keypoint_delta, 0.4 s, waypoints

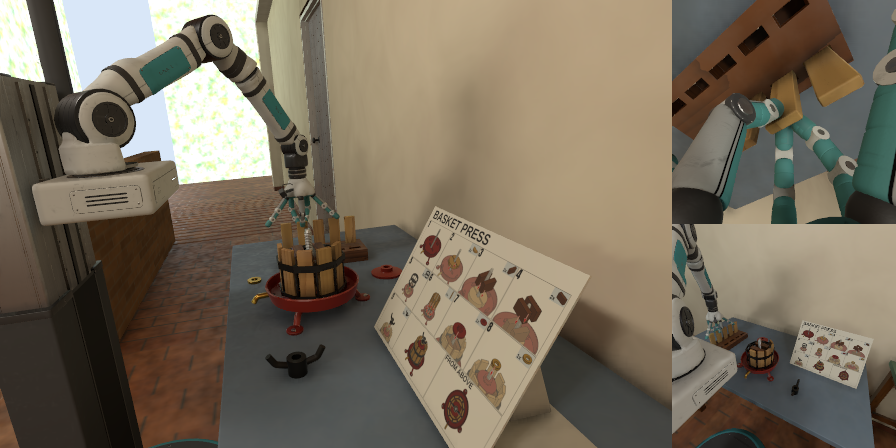R -138 338 1339, 0 100 0, -18 0 98, 13, tips 0 -14 147, 112 -36 130, 9 12 147, -8 12 147, -113 -37 129. Base. Camera 470, -2 26 97, 100 7 0

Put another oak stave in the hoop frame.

R500485500498501513502501487t500512492i491502508m493491493r506491493l507503506 B500500500
